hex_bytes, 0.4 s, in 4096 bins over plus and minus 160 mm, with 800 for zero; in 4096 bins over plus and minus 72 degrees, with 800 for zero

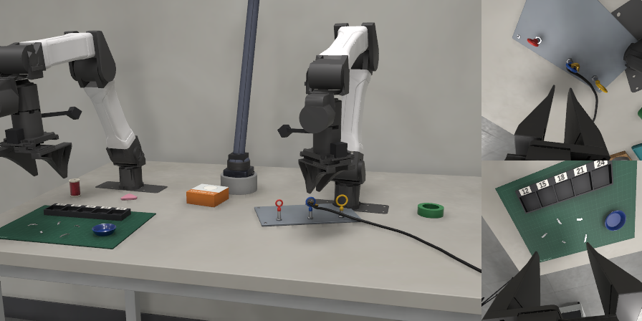R -417 275 1104, 3 100 4, 94 -2 -33, 75. L 156 315 1102, 1 100 1, 88 -1 48, 22. Camera 403, 0 22 97, 100 1 0

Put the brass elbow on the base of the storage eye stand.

8008008008008008000007A77897978017F7B7CB38
